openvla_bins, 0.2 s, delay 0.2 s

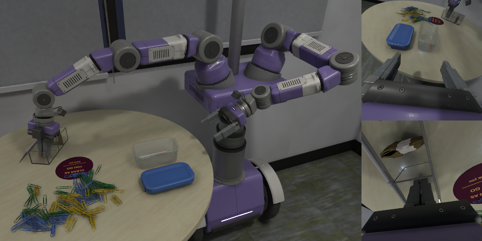R -495 115 1132, -17 89 42, 97 23 -11, 7. L 110 34 1126, -84 54 -8, -37 -47 80, 94. Camera 690, 0 -86 -50

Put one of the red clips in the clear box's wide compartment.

128 128 128 128 128 128 44 128 128 128 128 128 128 255
